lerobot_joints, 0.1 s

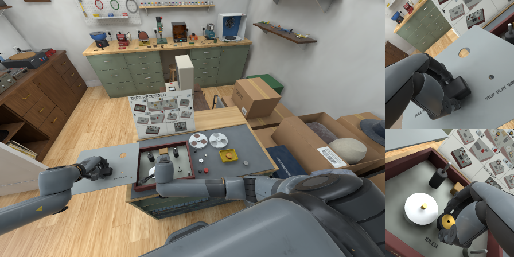R joints 18 19 -66 96 -13 -75 78, 466 23 67, 0 1 -100, 100 -5 0, 32, tips 16 21 123, 26 69 125, 6 69 125, -13 42 57. L joints 58 88 -104 118 10 -28 91, 505 294 153, -1 0 -100, -99 14 1, 29, tips 17 -24 123, 26 -69 125, 6 -69 124, -15 -69 121. Torso joints 830. Base. Head -19 49. Camera 125 -25 753, 62 -22 -75, -33 -94 0
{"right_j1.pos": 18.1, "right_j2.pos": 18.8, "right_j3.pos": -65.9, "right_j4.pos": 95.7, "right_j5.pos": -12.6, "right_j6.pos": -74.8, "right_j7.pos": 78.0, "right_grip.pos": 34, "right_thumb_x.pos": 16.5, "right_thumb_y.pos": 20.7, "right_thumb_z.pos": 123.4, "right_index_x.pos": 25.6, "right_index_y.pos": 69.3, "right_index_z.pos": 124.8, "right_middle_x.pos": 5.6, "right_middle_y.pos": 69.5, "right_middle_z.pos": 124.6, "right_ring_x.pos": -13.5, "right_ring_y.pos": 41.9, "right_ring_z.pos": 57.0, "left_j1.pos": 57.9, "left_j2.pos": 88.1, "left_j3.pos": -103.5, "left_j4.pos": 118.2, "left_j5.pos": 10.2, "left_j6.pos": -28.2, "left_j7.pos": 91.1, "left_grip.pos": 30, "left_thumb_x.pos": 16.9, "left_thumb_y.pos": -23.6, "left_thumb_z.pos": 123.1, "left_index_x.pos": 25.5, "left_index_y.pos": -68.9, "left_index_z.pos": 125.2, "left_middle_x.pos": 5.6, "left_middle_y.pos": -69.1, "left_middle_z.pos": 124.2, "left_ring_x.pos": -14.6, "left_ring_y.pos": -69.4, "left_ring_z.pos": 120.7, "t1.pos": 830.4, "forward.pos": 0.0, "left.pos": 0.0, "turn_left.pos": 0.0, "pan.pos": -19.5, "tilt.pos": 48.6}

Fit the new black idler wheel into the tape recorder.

{"right_j1.pos": 17.8, "right_j2.pos": 18.8, "right_j3.pos": -66.2, "right_j4.pos": 94.9, "right_j5.pos": -13.0, "right_j6.pos": -73.9, "right_j7.pos": 78.5, "right_grip.pos": 18, "right_thumb_x.pos": 17.7, "right_thumb_y.pos": 31.8, "right_thumb_z.pos": 121.4, "right_index_x.pos": 25.6, "right_index_y.pos": 64.1, "right_index_z.pos": 123.6, "right_middle_x.pos": 5.6, "right_middle_y.pos": 63.7, "right_middle_z.pos": 123.0, "right_ring_x.pos": -13.3, "right_ring_y.pos": 41.5, "right_ring_z.pos": 57.2, "left_j1.pos": 57.6, "left_j2.pos": 88.5, "left_j3.pos": -103.2, "left_j4.pos": 118.6, "left_j5.pos": 9.4, "left_j6.pos": -28.4, "left_j7.pos": 91.6, "left_grip.pos": 15, "left_thumb_x.pos": 24.5, "left_thumb_y.pos": -72.6, "left_thumb_z.pos": 97.1, "left_index_x.pos": 22.5, "left_index_y.pos": -37.3, "left_index_z.pos": 112.0, "left_middle_x.pos": 5.6, "left_middle_y.pos": -51.1, "left_middle_z.pos": 115.7, "left_ring_x.pos": -16.6, "left_ring_y.pos": -63.6, "left_ring_z.pos": 118.9, "t1.pos": 830.5, "forward.pos": 0.0, "left.pos": 0.0, "turn_left.pos": 0.0, "pan.pos": -19.4, "tilt.pos": 48.7}
